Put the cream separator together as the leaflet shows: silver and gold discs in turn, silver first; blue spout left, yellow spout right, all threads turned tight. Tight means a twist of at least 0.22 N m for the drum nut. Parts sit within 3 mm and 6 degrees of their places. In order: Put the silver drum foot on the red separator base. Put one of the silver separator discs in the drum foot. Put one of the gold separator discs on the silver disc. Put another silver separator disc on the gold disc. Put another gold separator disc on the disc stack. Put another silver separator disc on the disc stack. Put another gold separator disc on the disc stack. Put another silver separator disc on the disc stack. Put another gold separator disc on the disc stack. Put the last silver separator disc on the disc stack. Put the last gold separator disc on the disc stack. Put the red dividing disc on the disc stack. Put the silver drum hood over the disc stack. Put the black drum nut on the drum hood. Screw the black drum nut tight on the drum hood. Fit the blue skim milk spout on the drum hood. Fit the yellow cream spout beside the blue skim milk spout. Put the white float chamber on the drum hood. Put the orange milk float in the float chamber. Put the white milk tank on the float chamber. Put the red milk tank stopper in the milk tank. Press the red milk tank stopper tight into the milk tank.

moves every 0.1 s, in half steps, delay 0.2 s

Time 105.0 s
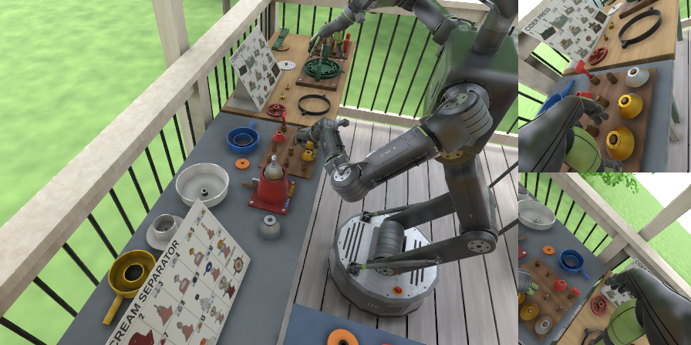C546 R563645545500600500401500515096t515488623i521606624m504606625r487607622l472604602e649607586 L549727499499600501543501410065t515493625i524413625m506413625r490460566l479461559e562669401

L501526498
L501514498
hold
hold
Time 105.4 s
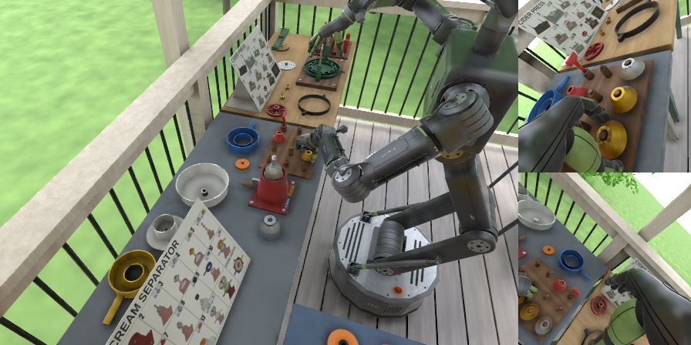C546 R563645545500600500401500515096t515488623i521606624m504606625r487607622l472604602e649607586 L548734499499600501543501410065t515493625i524413625m506413625r490460566l479461559e564671402

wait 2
Lt500496500i500505500m500505500
hold
Li500505500m500505500
Lt500496500i500504500m500504500
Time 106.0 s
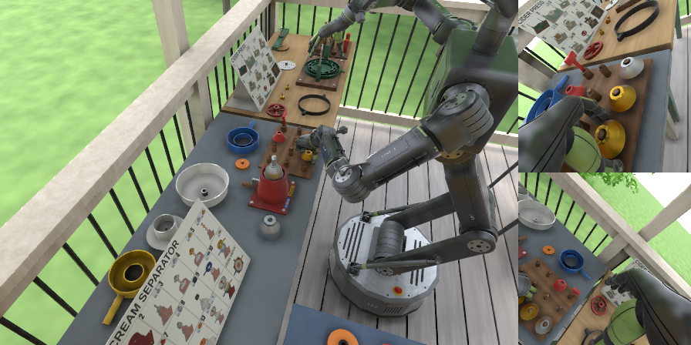C546 R563645545500600500401500515096t515488623i521606624m504606625r487607622l472604602e649607586 L549734499499600501543501410061t515492625i524416625m506415625r490460566l479461559e564671402

hold
Lt500500499i499501500m500501500
hold
Lm500499500r500500499l500500499
Lt500498500i500501500m500501500
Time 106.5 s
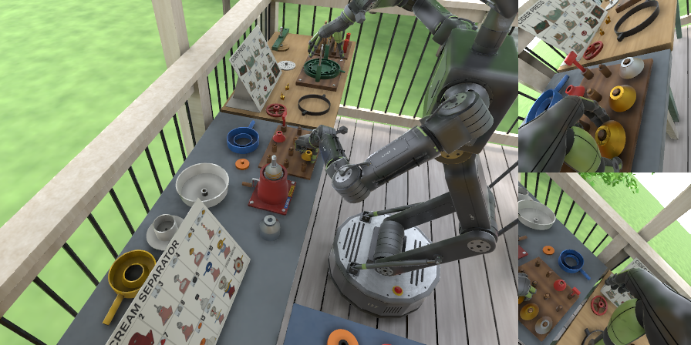C546 R563645545500600500401500515096t515488623i521606624m504606625r487607622l472604602e649607586 L549734499499600501543501410056t515490624i524419625m506420625r490460566l479461559e564671402

hold
hold
L501482498
L501466498
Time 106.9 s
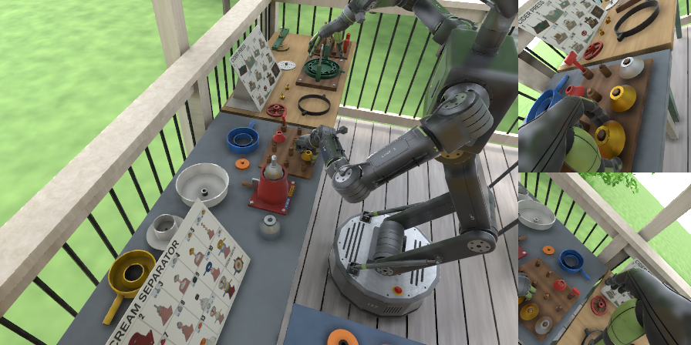C546 R563645545500600500401500515096t515488623i521606624m504606625r487607622l472604602e649607586 L549734499499600501543501410055t515490624i524419625m506420625r491460565l479461558e564671402

L500454500
L501448498
L492430488500498500500
L483412475500494500500
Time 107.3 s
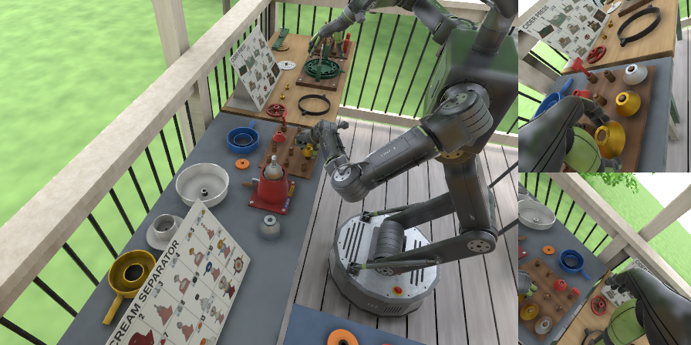C546 R563645545500600500401500515096t515488623i521606624m504606625r487607622l472604602e649607586 L549727499499600501544501410055t515490624i524419625m506420625r491460565l479461558e563669401

L471402461500492500500
L461402450499490497500e475446458
L452406441499488497500e478442451
L448414435500486500500e486446448
